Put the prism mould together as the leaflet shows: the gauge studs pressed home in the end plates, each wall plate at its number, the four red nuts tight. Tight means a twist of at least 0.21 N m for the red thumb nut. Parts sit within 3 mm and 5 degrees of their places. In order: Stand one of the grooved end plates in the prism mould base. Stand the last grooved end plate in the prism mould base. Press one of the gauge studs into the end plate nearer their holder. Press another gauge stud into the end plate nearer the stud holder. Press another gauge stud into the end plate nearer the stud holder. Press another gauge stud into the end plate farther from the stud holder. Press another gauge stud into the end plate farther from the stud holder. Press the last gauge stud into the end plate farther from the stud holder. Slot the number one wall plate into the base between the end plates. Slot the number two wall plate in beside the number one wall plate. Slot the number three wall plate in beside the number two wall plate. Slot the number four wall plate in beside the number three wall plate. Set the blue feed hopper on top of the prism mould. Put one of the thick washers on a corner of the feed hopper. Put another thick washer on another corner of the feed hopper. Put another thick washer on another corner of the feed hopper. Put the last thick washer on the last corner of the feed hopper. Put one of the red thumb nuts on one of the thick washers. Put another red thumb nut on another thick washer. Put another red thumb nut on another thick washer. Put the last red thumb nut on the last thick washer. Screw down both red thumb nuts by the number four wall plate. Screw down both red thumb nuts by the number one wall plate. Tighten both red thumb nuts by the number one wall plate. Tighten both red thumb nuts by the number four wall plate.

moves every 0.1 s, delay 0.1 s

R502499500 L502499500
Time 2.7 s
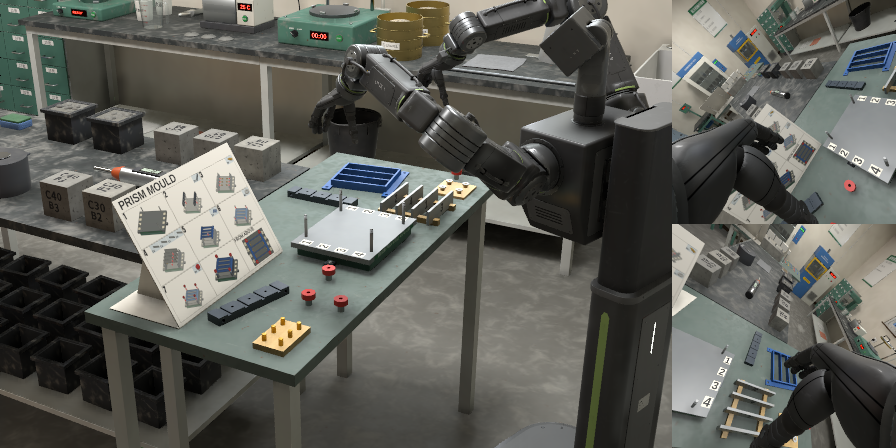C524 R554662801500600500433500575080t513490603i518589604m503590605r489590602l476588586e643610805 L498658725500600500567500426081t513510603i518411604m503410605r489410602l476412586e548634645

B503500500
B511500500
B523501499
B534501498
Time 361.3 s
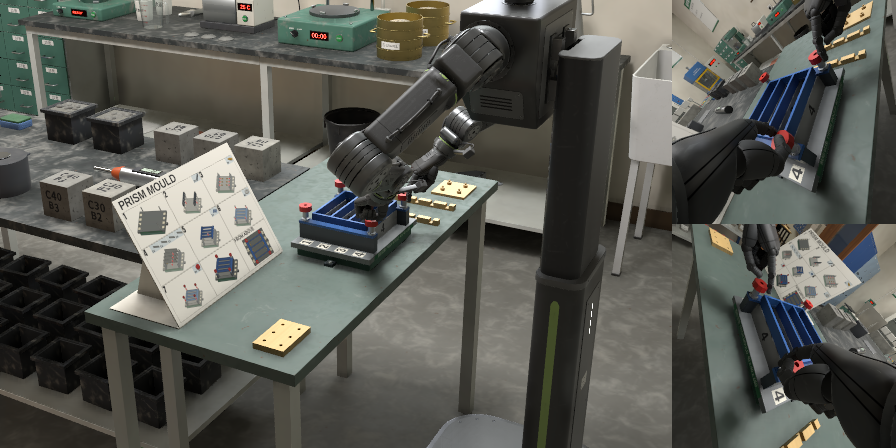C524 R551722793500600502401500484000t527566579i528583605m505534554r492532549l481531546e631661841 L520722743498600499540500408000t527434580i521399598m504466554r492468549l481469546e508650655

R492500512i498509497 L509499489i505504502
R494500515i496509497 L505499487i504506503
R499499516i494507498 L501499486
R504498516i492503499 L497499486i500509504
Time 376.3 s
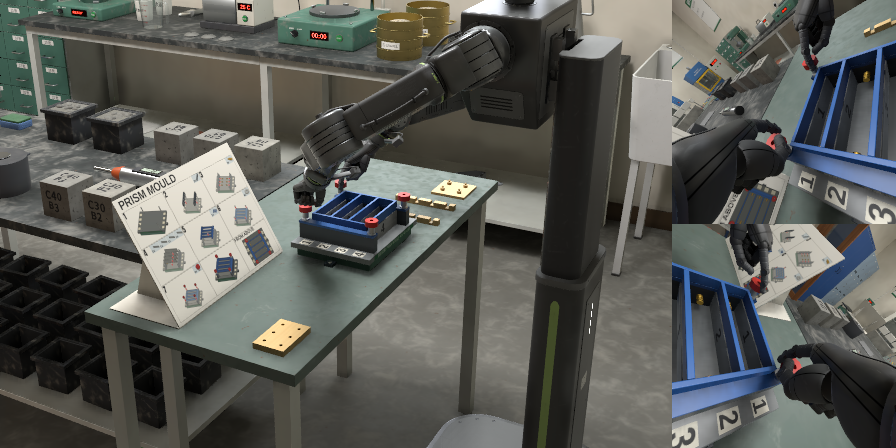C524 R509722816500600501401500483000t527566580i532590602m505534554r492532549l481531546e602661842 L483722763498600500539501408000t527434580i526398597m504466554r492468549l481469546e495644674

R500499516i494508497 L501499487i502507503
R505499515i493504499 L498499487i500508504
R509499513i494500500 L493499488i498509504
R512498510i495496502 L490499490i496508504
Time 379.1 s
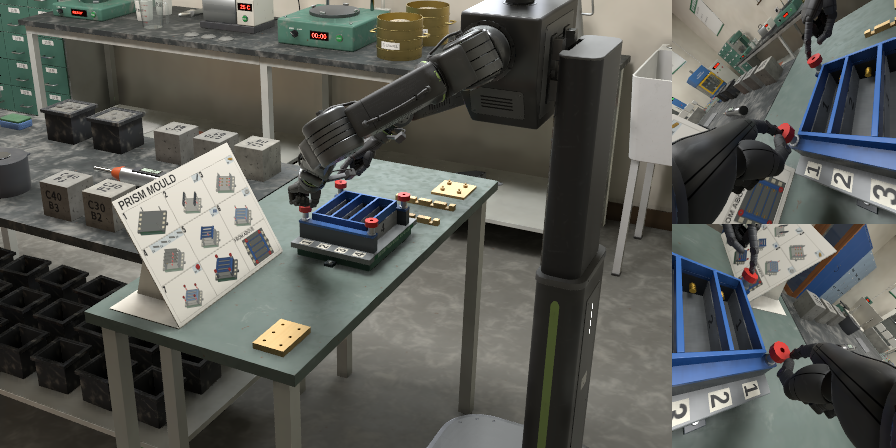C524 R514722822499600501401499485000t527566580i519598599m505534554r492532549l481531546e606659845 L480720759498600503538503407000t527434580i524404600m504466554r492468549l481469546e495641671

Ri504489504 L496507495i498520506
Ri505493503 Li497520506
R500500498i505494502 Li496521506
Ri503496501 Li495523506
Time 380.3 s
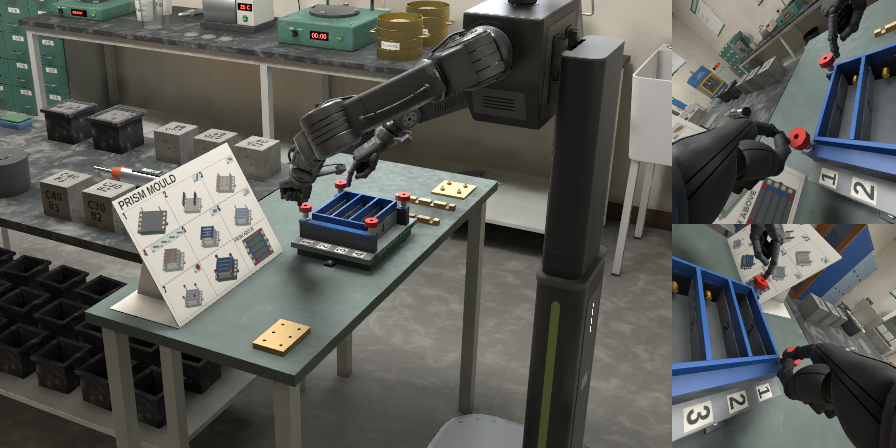C524 R515722817499600501401500484000t527566580i525586604m505534554r492532549l481531546e607661844 L474718763498600501538502408000t527434580i521426606m504466554r492468549l481469546e493639675

R488500493i498506498 L500495499i499493499
R488500497i498508498 Li503484497
R488500503i498508498 Li504485497
R488500507i497509497 Li504488497
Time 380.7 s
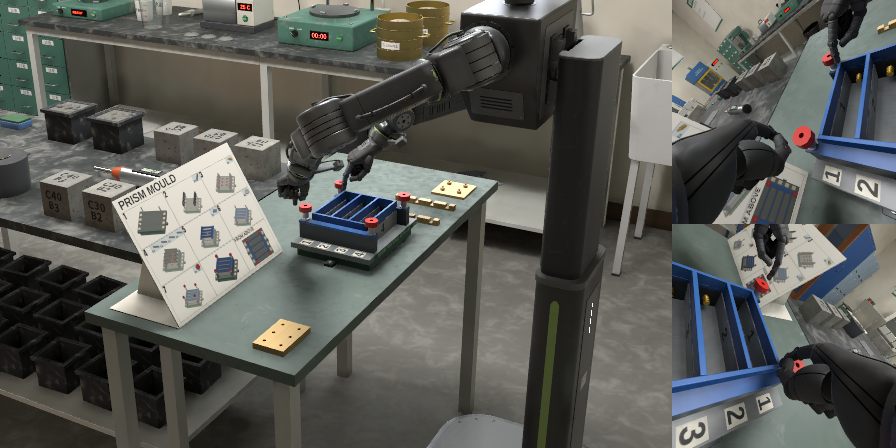C524 R512722814500600501401500484000t527566580i526586604m505534554r492532549l481531546e603662842 L474717762498600500539501408000t527435580i522414604m504466554r492468549l481469546e492638675

R490500512
R492500515i496509497
R495499519i495509496
R498499522i493508496
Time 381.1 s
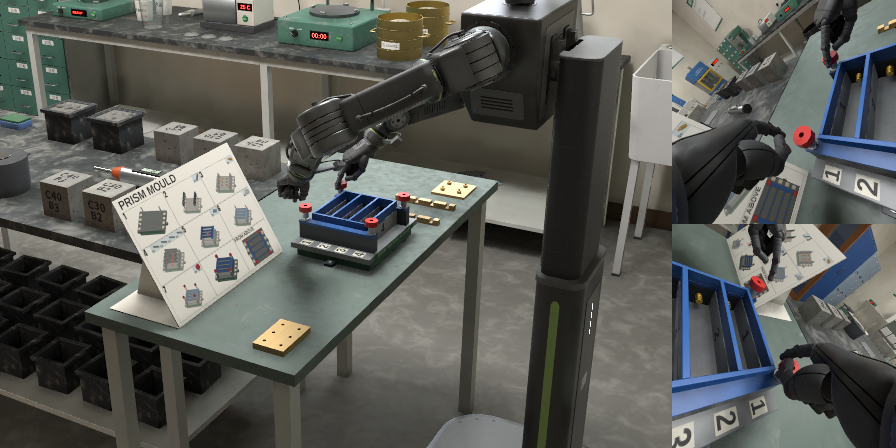C524 R509723817500600501402500482000t527566580i531595601m505534554r492532549l481531546e601661843 L474717762498600500539501408000t527435580i524408602m504466554r492468549l481469546e492638675

R502498524i491505498
R509498521i492502499
R512492515i498496502
R509484508i502493503
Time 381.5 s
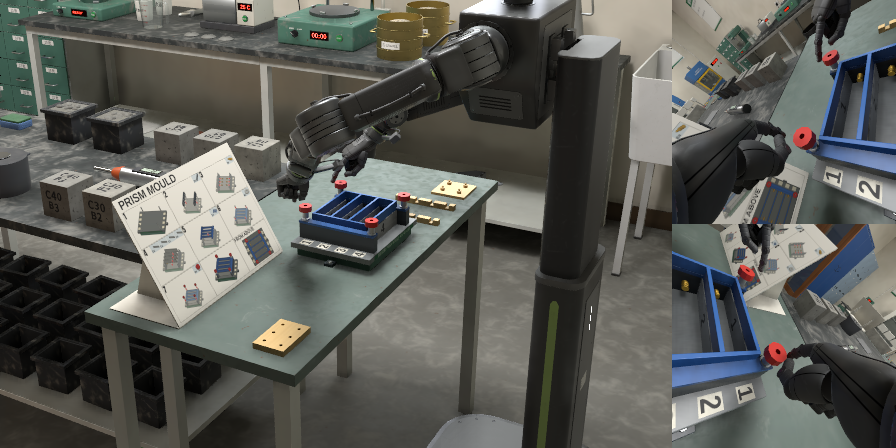C524 R510722824499600501401500484000t527566580i520600598m505534554r492532549l481531546e604659845 L474717763498600500539500408000t527435580i524408602m504466554r492468549l481469546e492638675

R505482503i504493503
R502487501
R501494500i501498501
hold
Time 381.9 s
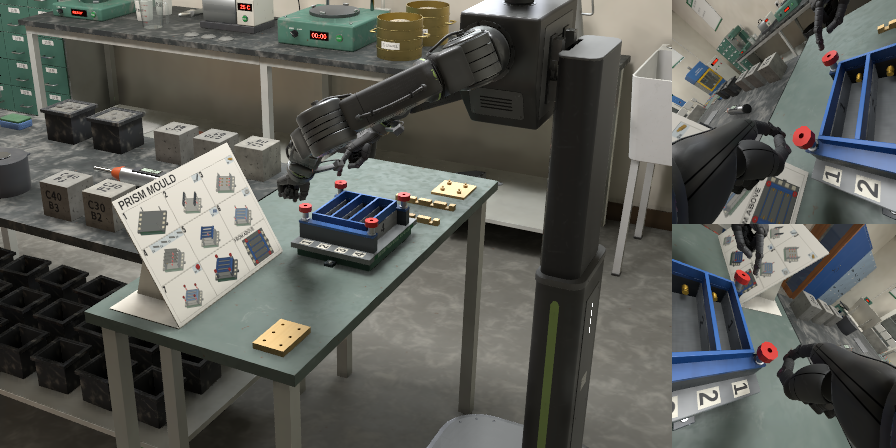C524 R511717825499600502401500484000t527566580i524593601m505534554r492532549l481531546e605657847 L474717763498600500539500408000t527435580i524408602m504466554r492468549l481469546e492638675

L501499500
hold
L502498499
L503493494
L506490489e499490490
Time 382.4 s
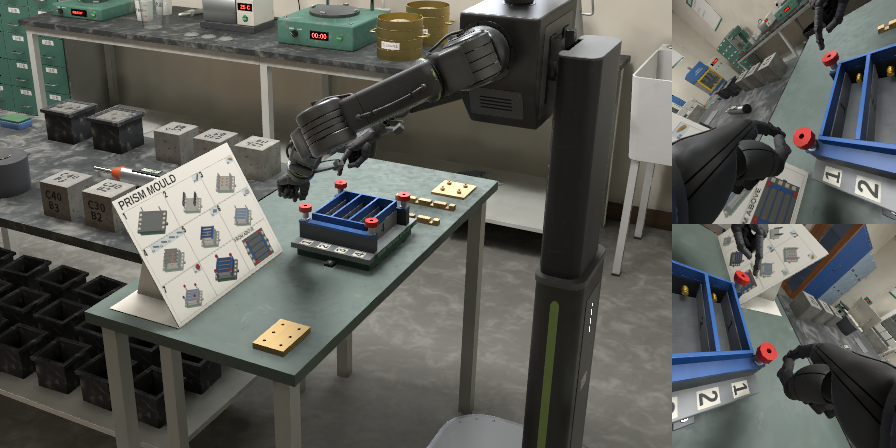C524 R511717825499600501401500484000t527566580i524592602m505534554r492532549l481531546e605657847 L474716762498600500539500408000t527435580i524408602m504466554r492468549l481469546e492638675

L509497481e502494485
L511507478
L509510482
L505507490
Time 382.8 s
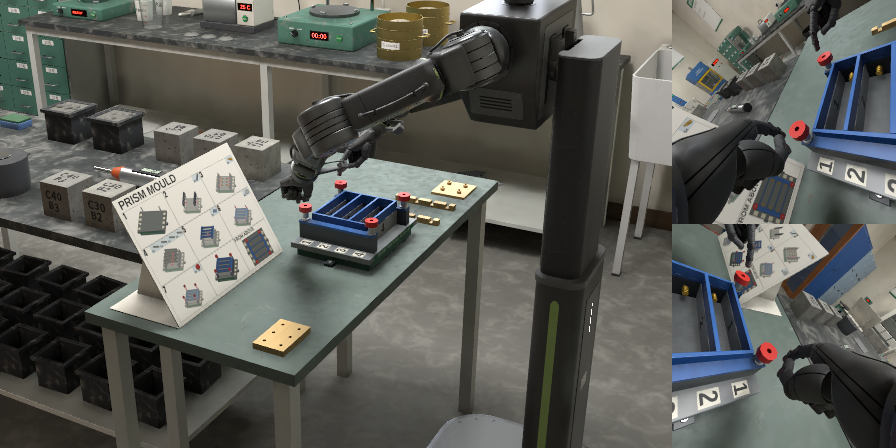C524 R511717825499600501401500484000t527566580i524592602m505534554r492532549l481531546e605657847 L477717756498600500539501408000t527434580i524408602m504466554r492468549l481469546e494637669

hold
hold
hold
hold
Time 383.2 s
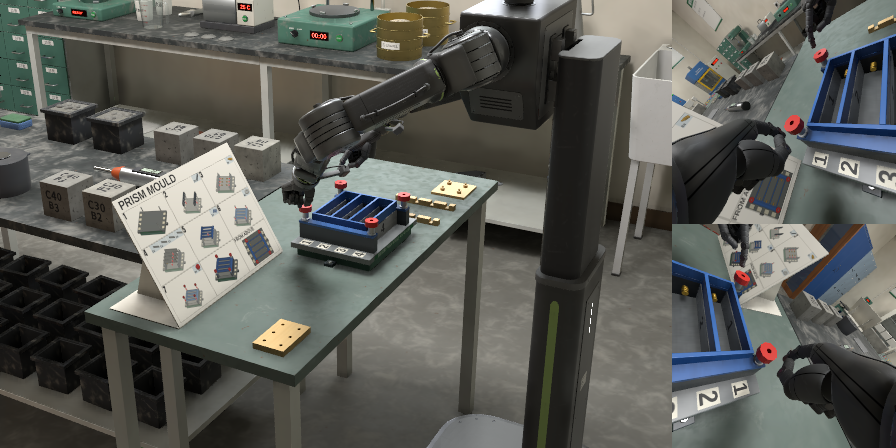C524 R511717825499600501401500484000t527566580i524592602m505534554r492532549l481531546e605657847 L477718755498600500539500408000t527434580i524408602m504466554r492468549l481469546e494637669

L501503499
L501507499
L501510499
L500511500
L498508507
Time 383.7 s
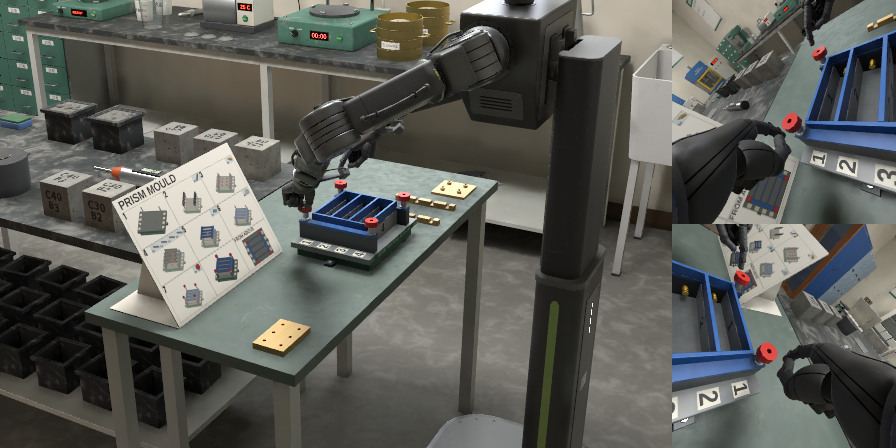C524 R511717825499600502401500484000t527566580i524592602m505534554r492532549l481531546e605657847 L477720755498600500539500408000t527434580i524408602m504466554r492468549l481469546e494638669

L496504513
L498501517
L502500517
L507500516
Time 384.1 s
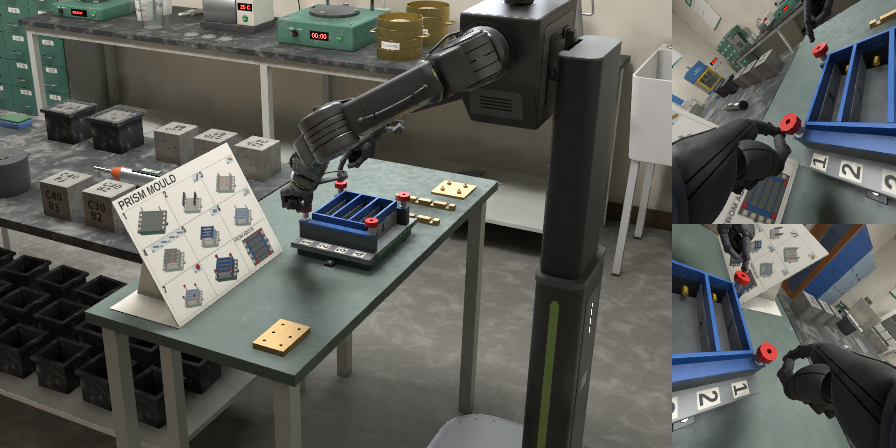C524 R511717825499600502401500484000t527566580i524592602m505534554r492532549l481531546e605657847 L476722759498600500539500408000t527434580i524408603m504466554r492468549l481469546e493640674

L509500514500500500500
L512501512i502499499
L515500509i505499499
L517499505i506500499
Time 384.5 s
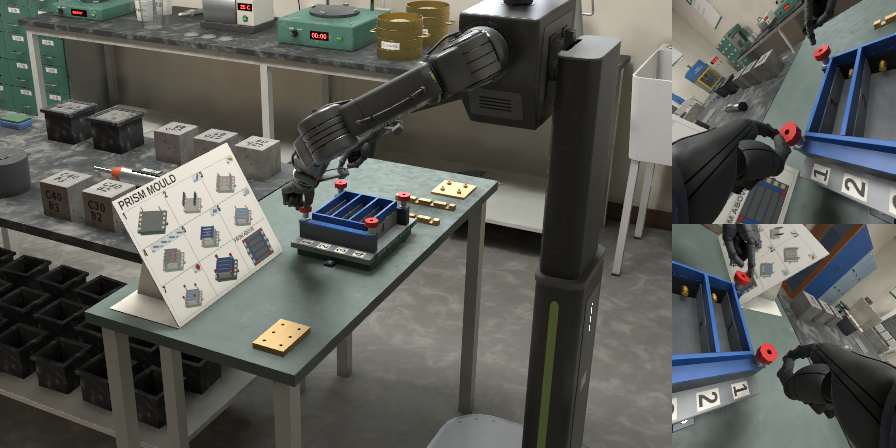C524 R511717825500600502401500484000t527566580i524592602m505534554r492532549l481531546e605657847 L477722763498600500540500408000t527434580i519406601m504466554r492468549l481469546e494643677

L518499501
L517498496i506503501
L514498491
L509499488i502504502
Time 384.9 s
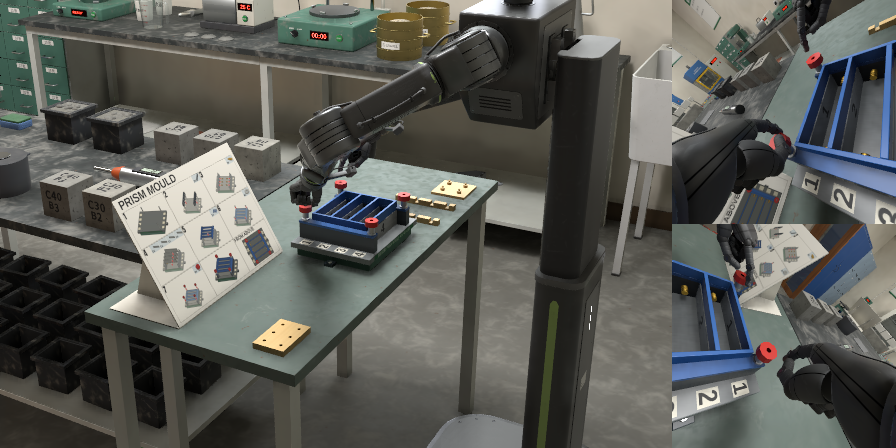C524 R512717825499600501401500484000t527566580i524592602m505534554r492532549l481531546e606657847 L482722765498600499539500408000t527434580i526402599m504466554r492468549l481469546e495644675

L505499486i500505502
L500499486i500505502
L496499486i499506503
L492499488i497507503
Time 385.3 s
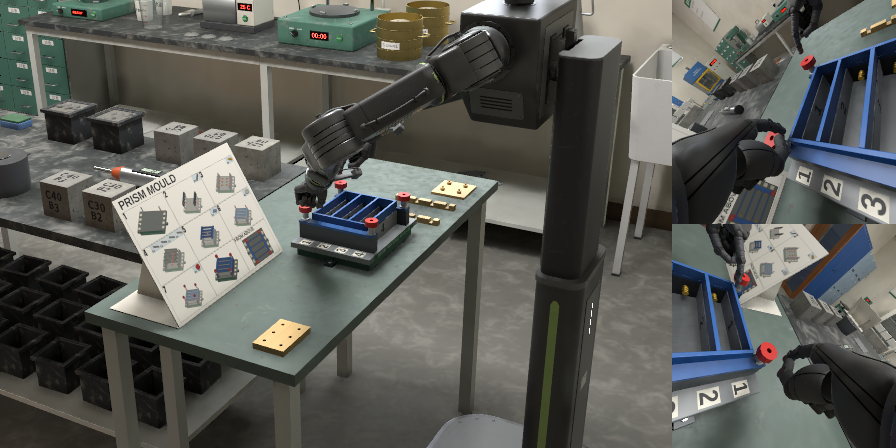C524 R512717825499600501401500484000t527566580i524592602m505534554r492532549l481531546e605657847 L484722760498600500539500408000t527434580i530405600m504466554r492468549l481469546e495643672

L489499490i495506503
L486500494i494505503
L484501498i493502502
L485501503i493500501
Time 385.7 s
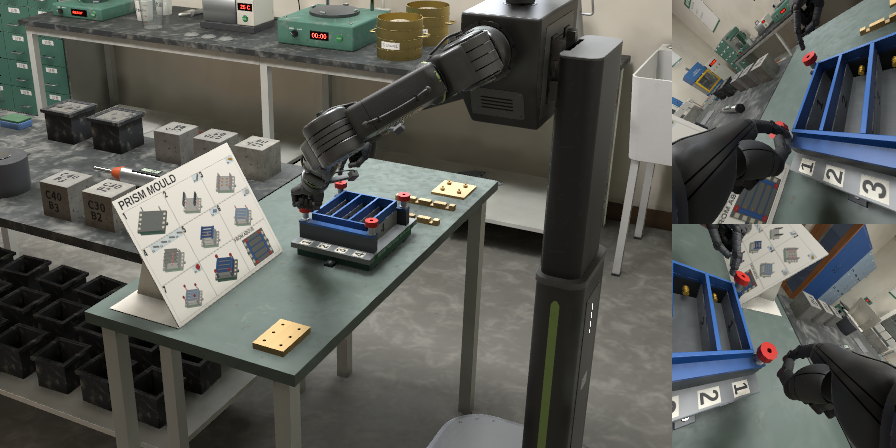C524 R512717825499600502401500484000t527566580i524592602m505534554r492532549l481531546e605657847 L481722758498600500538500407000t527434580i529415604m504466554r492468549l481469546e495641671

L489501508i495499500
L494500510i496497499
L498500512i498495498
L502500513i499493497
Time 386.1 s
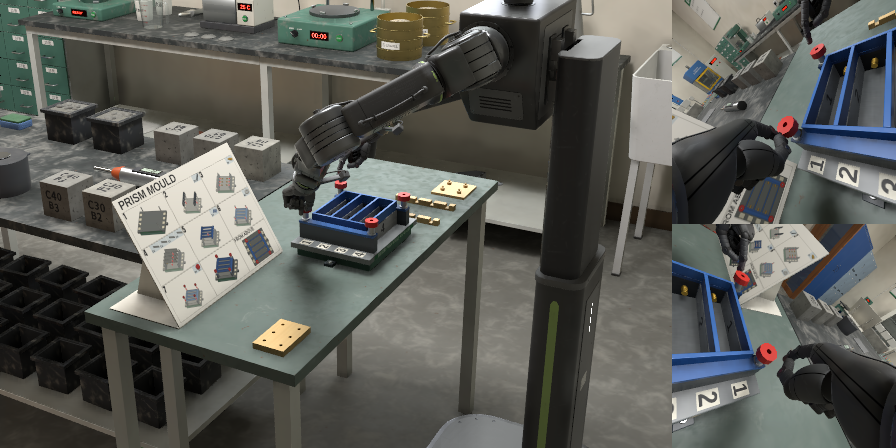C524 R511717825500600502401500484000t527566580i524592602m505534554r492532549l481531546e605657847 L477722760499600499539500408000t527434580i521418606m504466554r492468549l481469546e494641674

L505500513500500500500i500491497e497501514
L510500512i502491497
L514499510i504491497
L517499507i507493497
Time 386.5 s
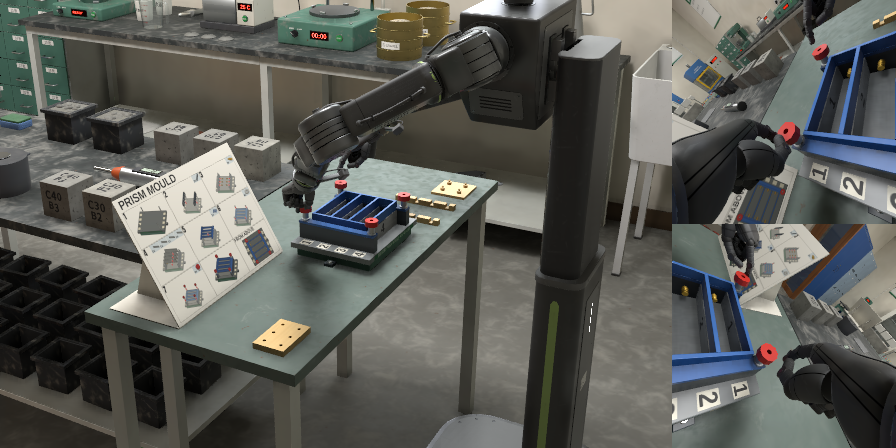C524 R511717825500600502401500484000t527566580i524592602m505534554r492532549l481531546e605657847 L477723763499600499540500408000t527435580i516411603m504466554r492468549l481469546e494642677

L519498503i508495498
L518497497i509497499
L515497492i507500500
L510498488i505502501
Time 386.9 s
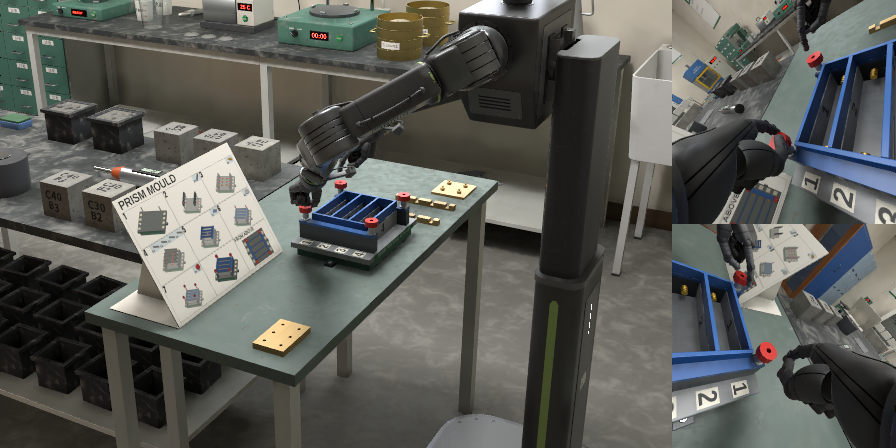C524 R512717825499600501401500484000t527566580i524592602m505534554r492532549l481531546e606657847 L482722764499600499539500408000t527434580i523399598m504466554r492468549l481469546e494643676

L505499486i504504502
L500499487i501505502
L496499487i500506503
L493499488i498507504
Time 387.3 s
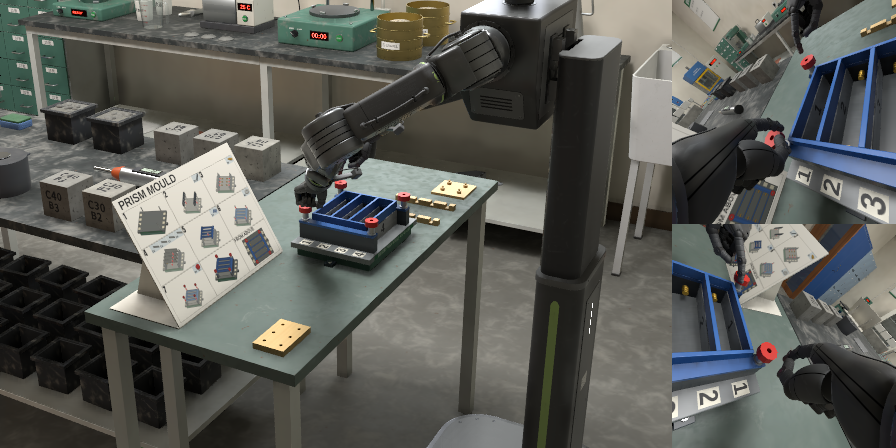C524 R512717825499600501401500484000t527566580i524592602m505534554r492532549l481531546e605657847 L484722761499600500539500408000t527434580i530400598m504466554r492468549l481469546e495643673

L489500490i496506504
L486500493i493507504
L484501497i491506504
L483502501i488508504
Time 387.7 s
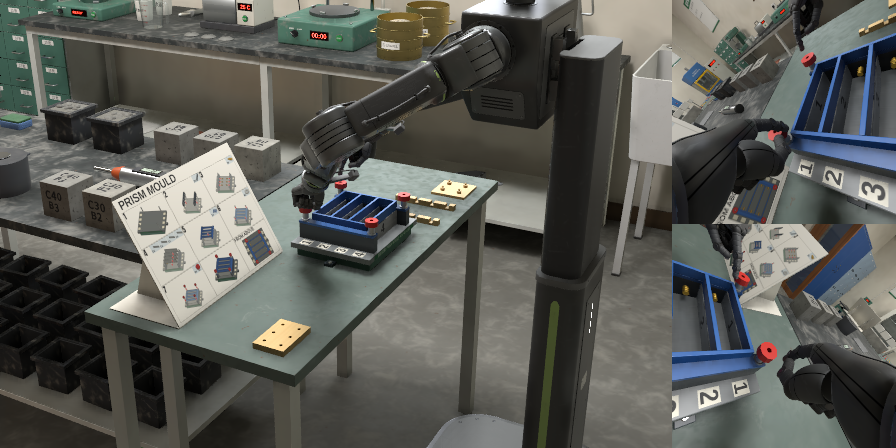C524 R512717825499600501401499484000t527566580i524592602m505534554r492532549l481531546e605657847 L482722758499600500537500407000t527435580i537406600m504466554r492468549l481469546e495641671

L483503504i485506504
L484504507i482503503
L487505509i480502502
L490506511i477500502
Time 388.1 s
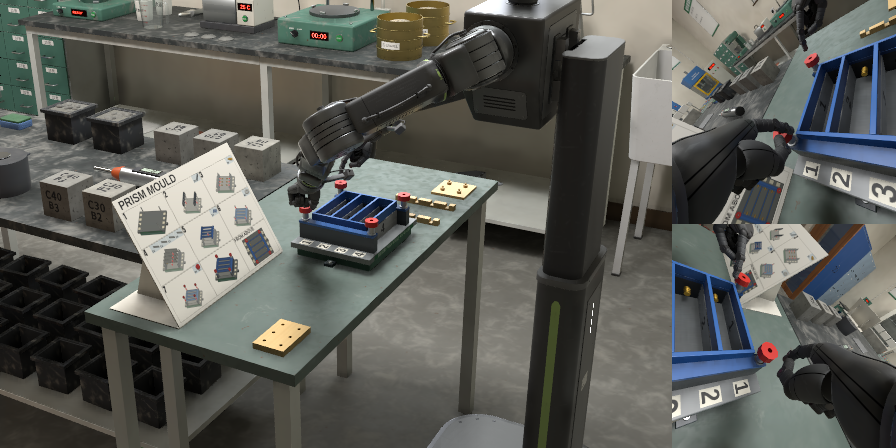C524 R512717825499600502401499484000t527566580i524592602m505534554r492532549l481531546e605657847 L480721760499600501535502406000t527435580i540415602m504466554r492468549l481469546e494641674

L493506512i475499502
L497505510i475497501
L501504507i474495500
L504504502i474496499
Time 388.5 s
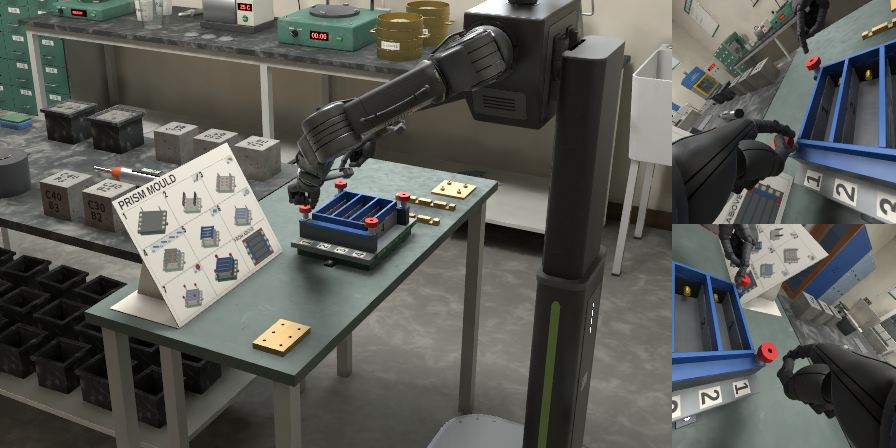C524 R512717825499600501401499484000t527566580i524592602m505534554r492532549l481531546e605657847 L480722764499600501536502407000t527434580i534412602m504466554r492468549l481469546e494642677

L507503497i480503500
L511501492i487507501
L512499488i494507502
L510498486i498509503
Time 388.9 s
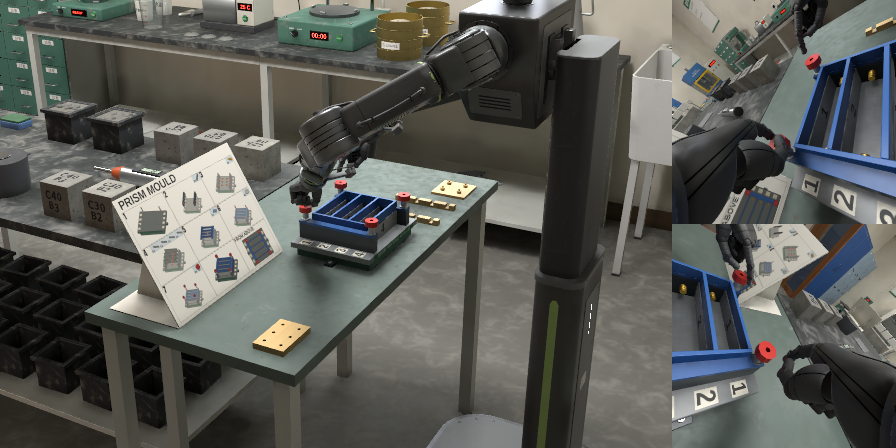C524 R511718826500600501401500484000t527566580i524592602m505534554r492532549l481531546e605657847 L482723765499600500538500408000t527434580i508400597m504466554r492468549l481469546e495644676

L508498484i502513506
L504498483i503513507
L500499482i505519510
L494501484i508516509e498493495
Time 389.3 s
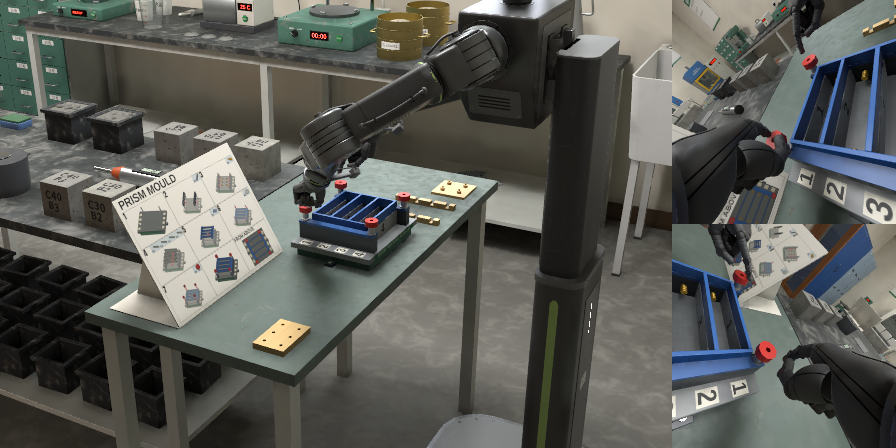C524 R511717826499600501401500484000t527566580i524592602m505534554r492532549l481531546e605657847 L483721761498600500539501408000t527434580i509397595m504466554r492468549l481469546e496643671

L490503489i507517508
L486504492i506521508
L484505493
L481504495i500522507
